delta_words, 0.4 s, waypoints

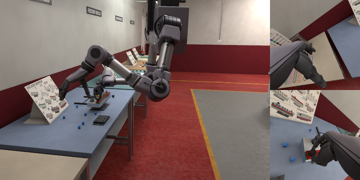R -286 495 1702, 0 100 0, -70 0 72, 6, tips 10 32 124, 22 63 125, 5 44 64, -12 41 57, -27 39 52. L -267 279 991, 0 100 0, 100 0 10, 96, tips 15 12 123, 26 -105 124, 5 -106 125, -16 -106 122, -40 -102 103. Base. Camera 615, 0 24 97, 100 -1 0

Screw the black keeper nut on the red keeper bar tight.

R right 1 up 1 cw 16 close 6t511524491i498474489m500500499r500501499l500501499 L right 0i500500500m500500500 B500500500
